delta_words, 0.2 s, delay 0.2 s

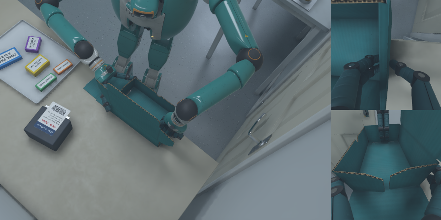R 15 1074 562, 72 39 -58, -63 -1 -78, 126, tips 0 -89 137, 12 90 136, -12 90 136. L 195 1082 421, -8 100 5, 79 10 -61, 11, tips 0 15 145, 12 -13 145, -12 -12 145. Base. Camera 1963, 15 89 42, 99 -17 0

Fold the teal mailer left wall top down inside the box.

R right 0t500502501i500498501m500500500 L right 1 up 4 near 2 tipnear 2 cw 1 tipright 2 open 41t500526501i500473501m500476501
